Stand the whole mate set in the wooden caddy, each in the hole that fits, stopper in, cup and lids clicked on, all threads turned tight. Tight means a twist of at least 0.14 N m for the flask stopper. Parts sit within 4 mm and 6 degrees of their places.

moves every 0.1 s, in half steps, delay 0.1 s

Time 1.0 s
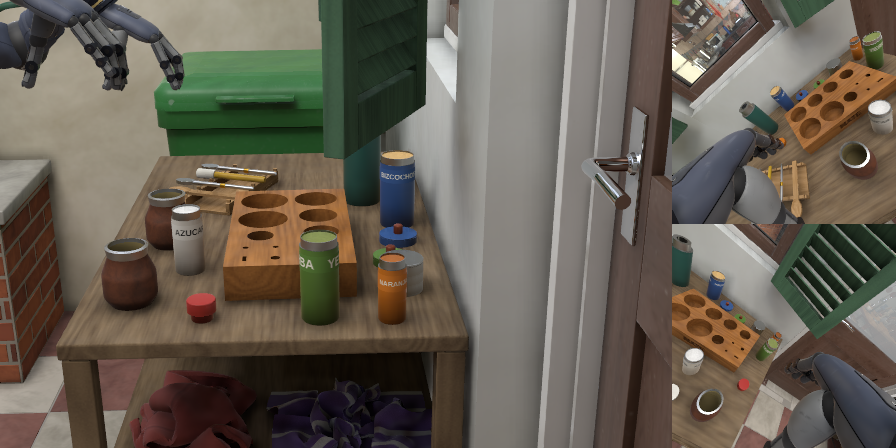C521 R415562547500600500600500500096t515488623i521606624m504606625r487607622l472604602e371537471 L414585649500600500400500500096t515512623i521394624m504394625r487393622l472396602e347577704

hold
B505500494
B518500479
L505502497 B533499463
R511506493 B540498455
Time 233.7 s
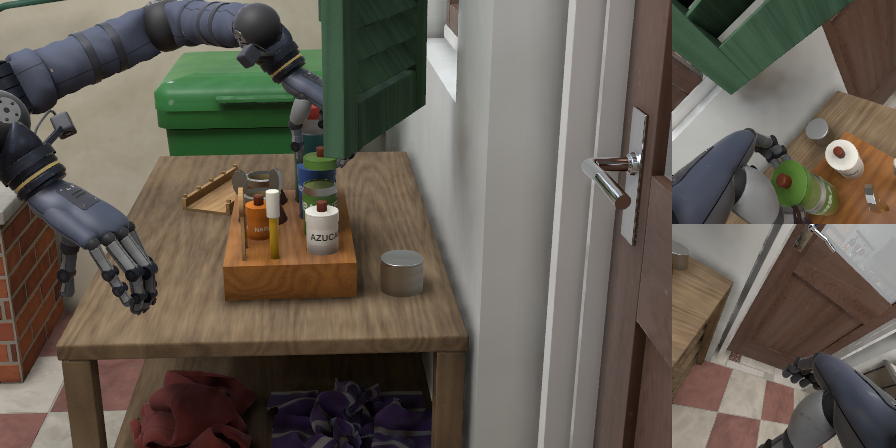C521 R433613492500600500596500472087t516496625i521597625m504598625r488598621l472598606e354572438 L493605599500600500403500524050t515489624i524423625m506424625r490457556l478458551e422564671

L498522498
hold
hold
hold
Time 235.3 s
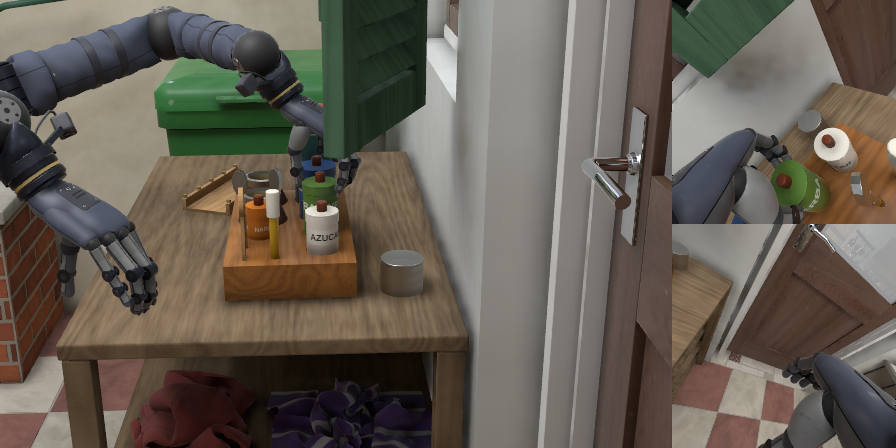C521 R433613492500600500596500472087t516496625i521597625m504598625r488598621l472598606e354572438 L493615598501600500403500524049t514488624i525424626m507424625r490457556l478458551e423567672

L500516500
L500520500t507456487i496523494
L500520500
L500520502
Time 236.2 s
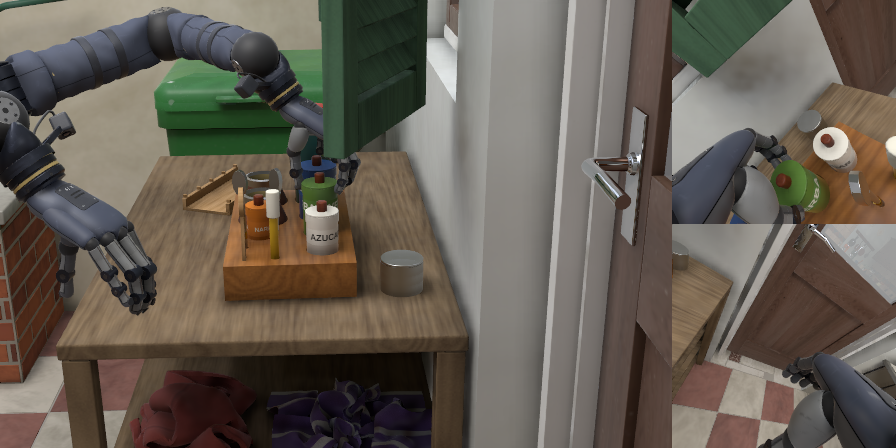C521 R433613492500600500596500472087t516496625i521597625m504598625r488598621l472598606e354572438 L492615598501600500403501524050t514489624i524424626m506424625r490457556l478458551e423568672

Lt500502500i500497500m501497500
L498502500t500502500i500496500m500496500
Lt500505500i500492500m500492500r500501502l500501501
Lt501509500i500487500m500487500r500503503l501503503
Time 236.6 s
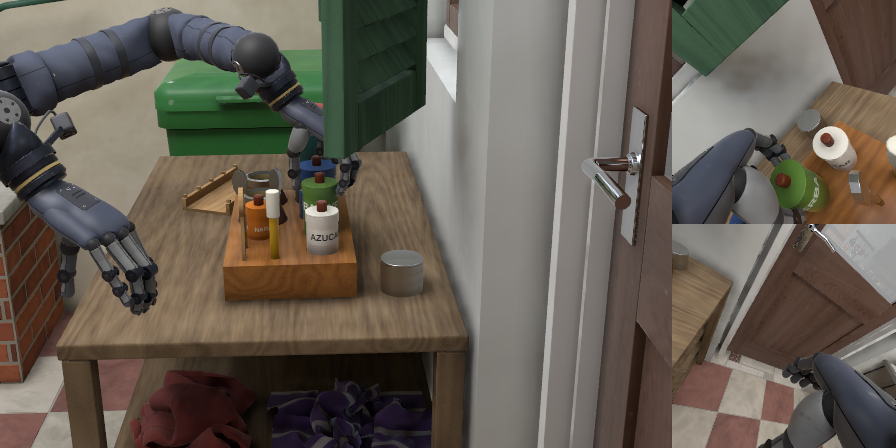C521 R433613492500600500596500472087t516496625i521597625m504598625r488598621l472598606e354572438 L492616598500600501403500524057t514492624i524420626m507420625r490457556l478458551e423568672

Lt501506500i500490500r500502506l500501504
L500498500m500494500r500501504l500501503
R500492500e500490500 L500490500t500499500l501501506e500484500
R500476500e500474500 L500474500t500499500r500500502e500470500
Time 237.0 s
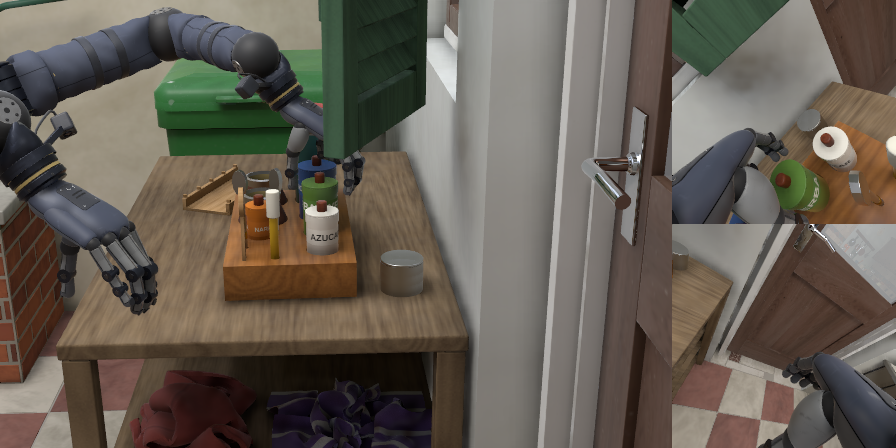C521 R433613492500600500596500472087t516496625i521597625m504598625r488598621l472598606e354572438 L492615598500600501403500524075t515499624i524409626m507409625r490459561l478460555e423568672

R498460500e500460500 L500460500r500500502e500458500
R498450500e500452500 L498452500r500500502e500454500
R500444500e500450502 L500444500r500500502e500452498
R500452500e500456502 L500452500r500500502e500456500
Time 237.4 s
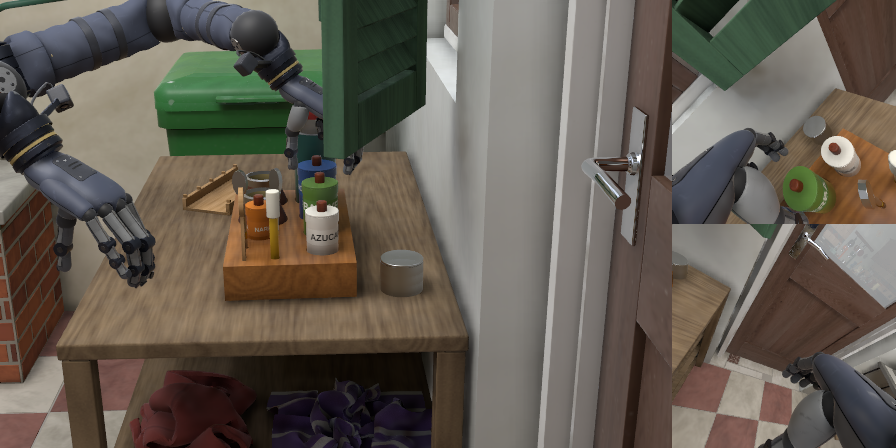C521 R433603492500600500596500472087t516496624i521597625m504598625r488598621l472598606e354564438 L492606598500600500403500524075t515498624i524409626m507409625r490459564l479461559e423559672

R500458500e500460500 L500458500r500500502e500458500
R500462500e500460500 L500462500e500460500
R500470500e500464500 L500472500e500464500
Re500478500 L500486500e500478500
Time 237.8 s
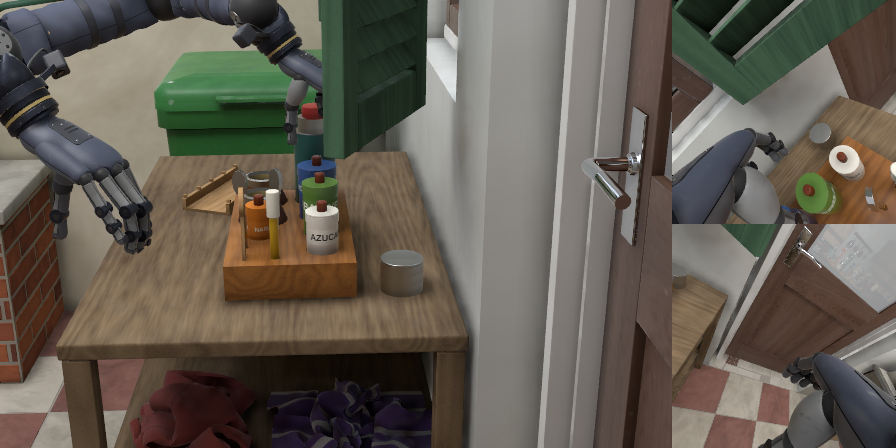C521 R433594492500600500596500472087t516496625i521597625m504598625r488598621l472598606e354554438 L493596598500600500403500524075t515498624i524409626m507409625r490460566l479461559e423550671

hold
hold
R500498500 L500500500
hold
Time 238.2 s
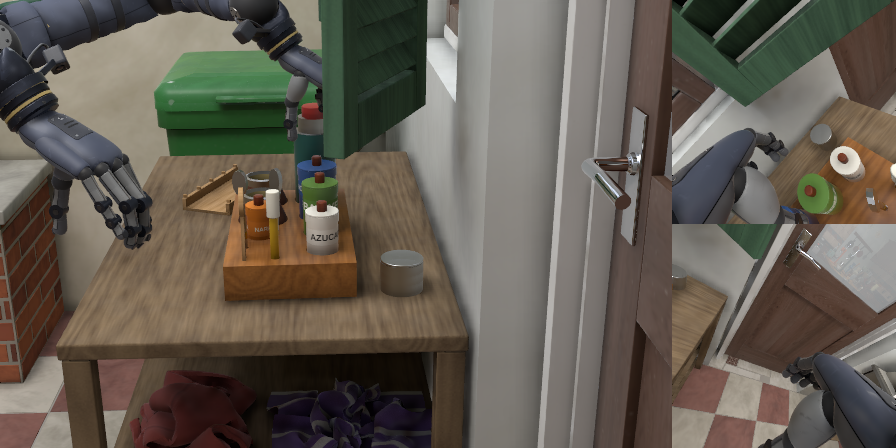C521 R433593492500600500596500472087t516496624i521597625m504598625r488598621l472598606e354552438 L493596598500600501403500524075t515498624i524409626m507409625r490460566l479461559e423547671

L502500498t500503500i500496500m500496500
L524510483500506500500t500508500i500492500m500492500
L549526461500512500500
L565542447500516500500
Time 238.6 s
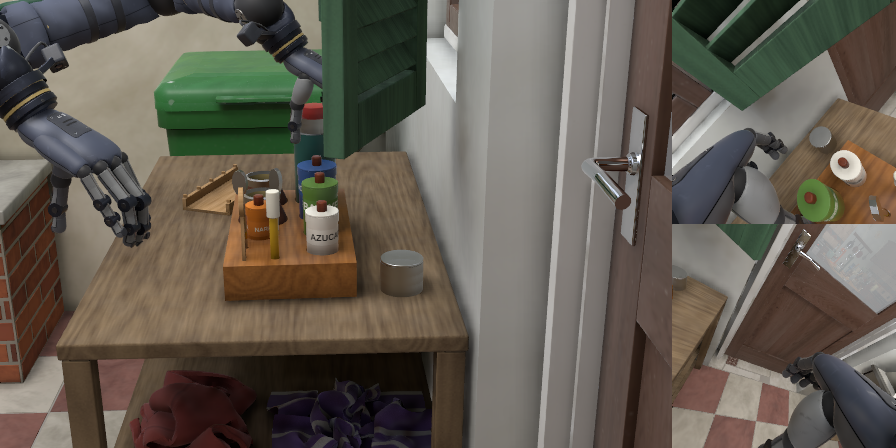C521 R432593492500600500596500472087t516496624i521597625m504598625r488598621l472598606e354552438 L496597596500600501404500527086t515504625i524403626m507403625r490460566l479461559e425548670

L575554441500518500500
L573568441498518500500e544536423
L567582446498516498500e540544422
L560590453500514498500e530552425
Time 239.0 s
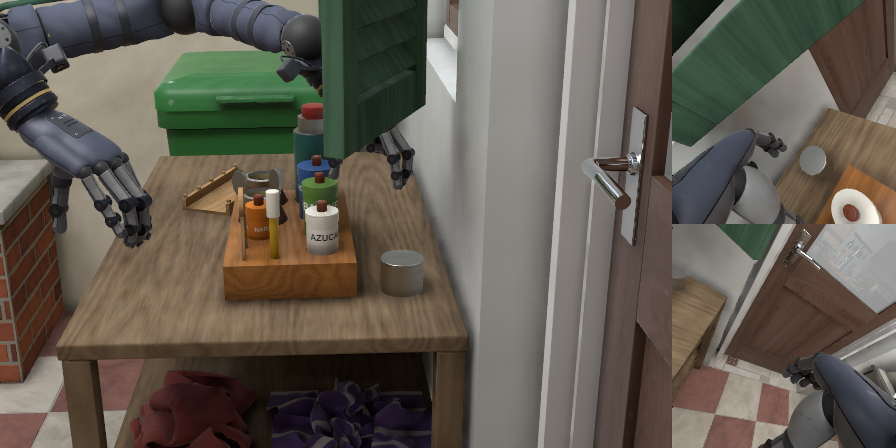C521 R433593492500600500596500472087t516496624i521597625m504598625r488598621l472598606e354551438 L512610583499600500408499539091t515506624i524401626m507401625r490460566l479461559e434553654

L551592461500512498500e523560430
L538576470498510498500e514550443
L526558480498506498500
L513530490
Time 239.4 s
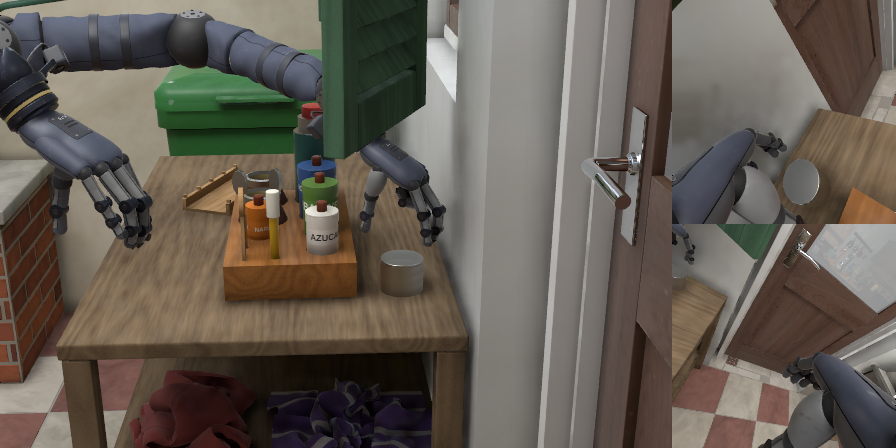C521 R433593492500600500596500472087t516496624i521597625m504598625r488598621l472598606e354551438 L522628575499600500412499547091t515506624i524401626m507401625r490460566l479461559e440565639

hold
L500500500
hold
hold
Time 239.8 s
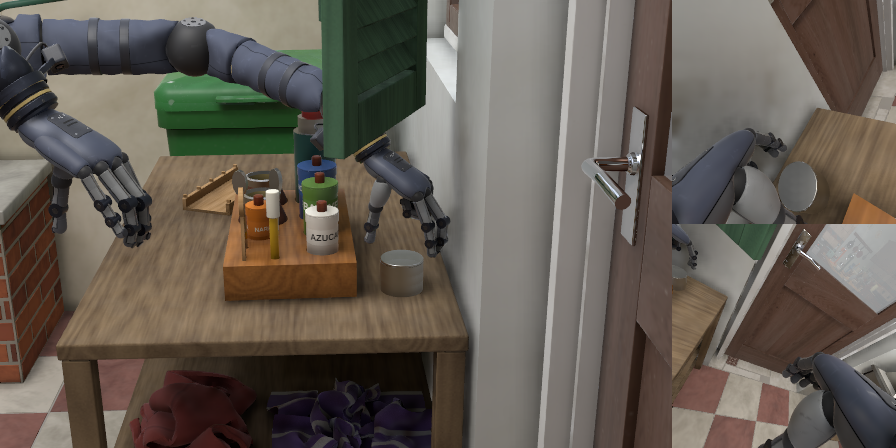C521 R433593492500600500596500472087t516496625i521597625m504598625r488598621l472598606e354551438 L523631574500600500412500547091t515506624i524401626m507401625r490460566l479461559e440568636

hold
L500510500t500495500i500504500m500505500
L500520500
L500528500i500504500m500505500
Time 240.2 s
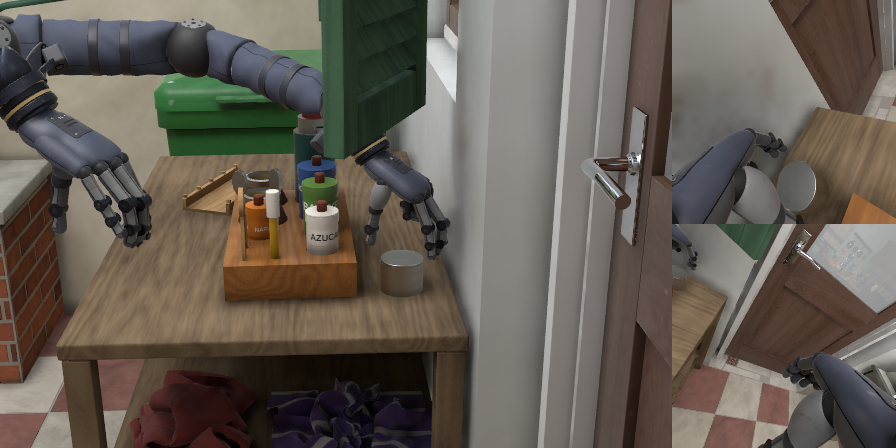C521 R433593492500600500596500472087t516496624i521597625m504598625r488598621l472598606e354551438 L523633574500600500412500547085t515503625i524403626m507403625r490460566l479461559e440568636

L500530500t500496500i500504500m500505500
L500528500t500496500i500504500m500505500
L500524500t500496500i500504500m500505500
L500514500t500496500i500504500m500505500
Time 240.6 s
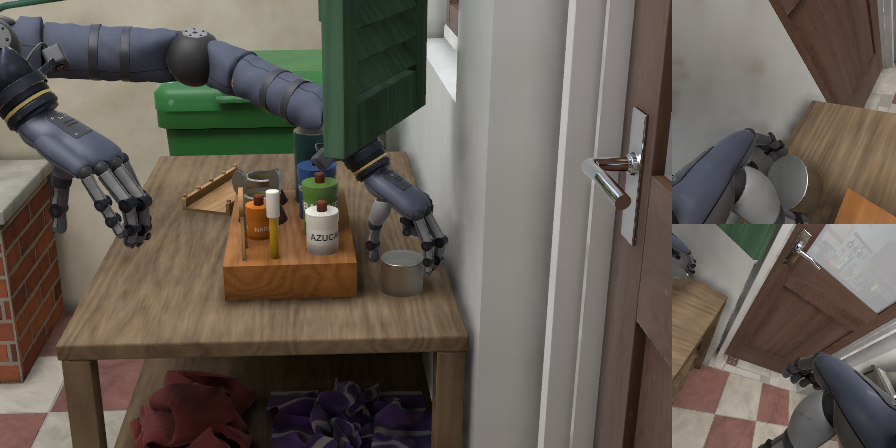C521 R433593492500600500596500472087t516496624i521597625m504598625r488598621l472598606e354551438 L523639574500600500412500547075t515498625i524408626m507410625r490460566l479461559e440572635

Lt500496500i500504500m500505500
L500500500t500496500i500504500m500505500
Lt500496500i500504500m500505500
Lt500496500i500504500m500505500
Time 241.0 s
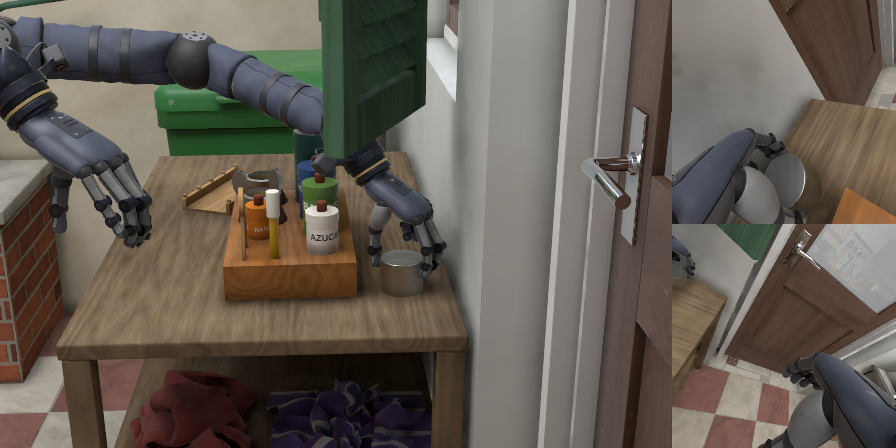C521 R433593492500600500596500472087t516496625i521597625m504598625r488598621l472598606e354551438 L523640574500600500412500547065t515494625i524413626m507416625r490460566l479461559e440573634

Lt500496500i500504500m499500500
Lt500501500i500504500m500499500
Li500504500
Lt500495500i500502500m500503500
Lt501485499i499505499m500507499r500500498l500499498
Lt502476498i499508499m500511498r500500497l500500497
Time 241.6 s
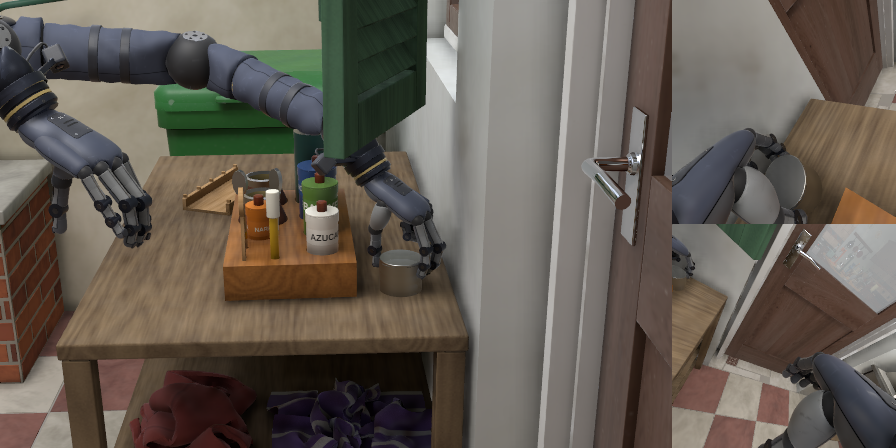C521 R433593492500600500596500472087t516496625i521597625m504598625r488598621l472598606e354551438 L523640574500600500412500547061t515493624i524418626m506417625r490460566l479461559e440573634

Li499510499
L500496502t501477497i499512499m500513498r500500497l501500497
L499476508r500500497
L500450516l501499498
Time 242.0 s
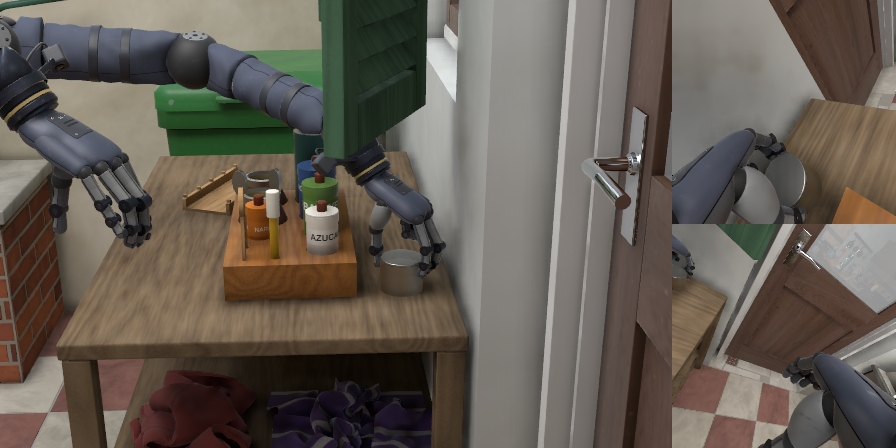C521 R433593492500600500596500472087t516496624i521597625m504598625r488598621l472598606e354551438 L523639575500600500412500547058t515491624i524418625m507418625r490460562l479461556e440573634

L499434536r500500497l500500498
L498430555e491460554
L496428569r500499497l500500498e488458558
L492426576
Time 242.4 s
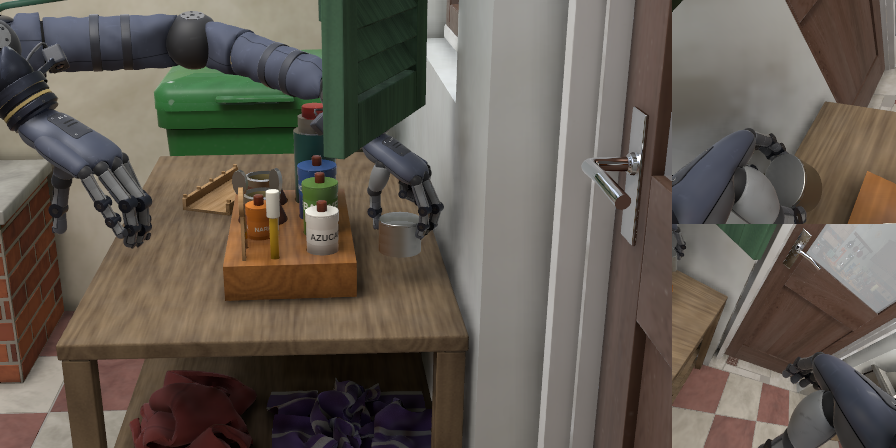C521 R433593492500600500596500472087t516496624i521597625m504598625r488598621l472598606e354551438 L522625584500600500412500547058t515491624i524418625m507418625r490460559l479461553e439566643

L488426576
L484426577r499499499l500499499
L478426576
L474426572
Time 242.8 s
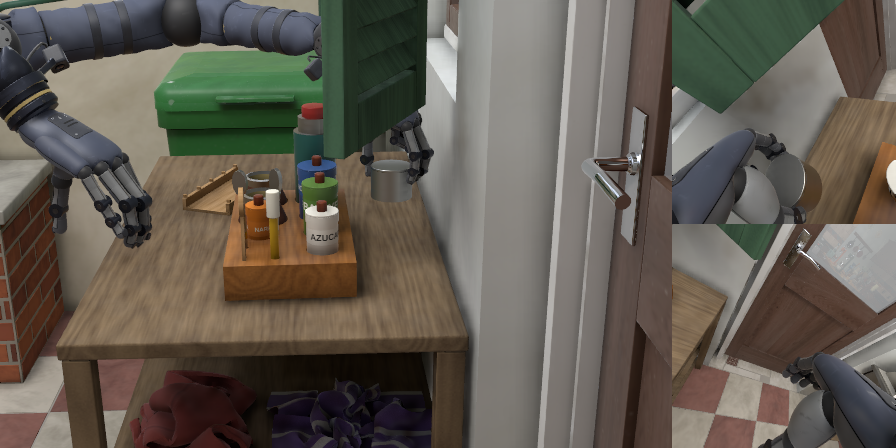C521 R433593492500600500596500472087t516496624i521597625m504598625r488598621l472598606e354551438 L520609601500600500412500547058t515491624i524418625m507418625r490458557l479460552e434559657

L469426571r500499499l500499499e465472555
L465424569e461470554
L458424564e459476552
L454428563e460482548
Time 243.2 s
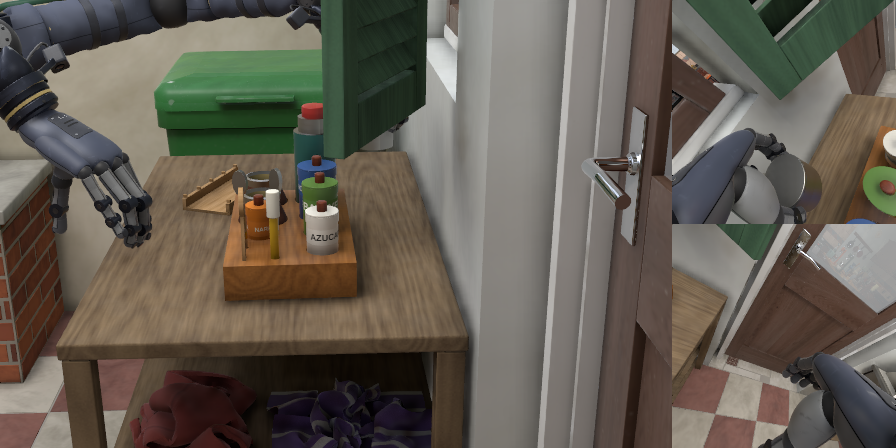C521 R433593492500600500596500472087t516496625i521597625m504598625r488598621l472598606e354551438 L512593617500600499412501547058t515491624i524418625m507418625r490458556l478459551e426553670

L450430561e454486549
L444434560
L437450557
L437470553
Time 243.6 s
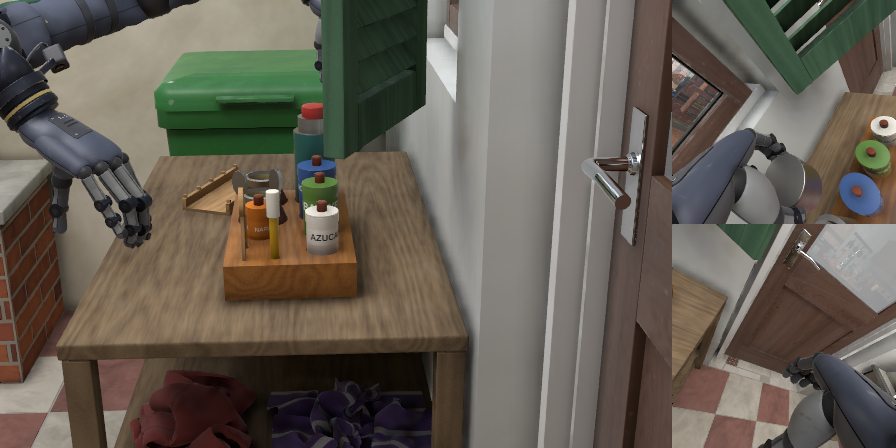C521 R433593492500600500596500472087t516496624i521597625m504598625r488598621l472598606e354551438 L501578630500600499412501547058t515491624i524418625m507418625r490457556l478459551e415550681

L446496544
L458518532
L474530518
L489532508
